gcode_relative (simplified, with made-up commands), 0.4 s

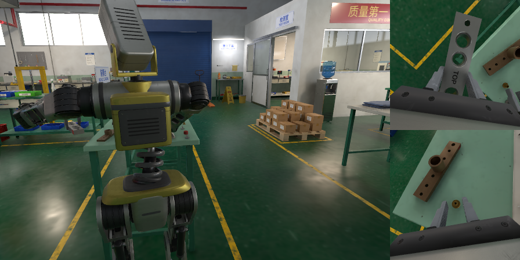R 617 88 47, 62 21 -76, 32 -95 0, 34. L 569 333 123, 24 9 -97, 37 -93 0, 50. Base. Camera -792 49 424, 92 -29 -26, -30 -95 -2

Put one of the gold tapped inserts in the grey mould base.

T1 G91 G1 X5.8 Y4.2 Z-3.5 A-0.4 B1.0 C-1.5 S34.4
T2 G91 G1 X0.0 Y0.0 Z0.0 A0.0 B0.0 C0.0 S38.0
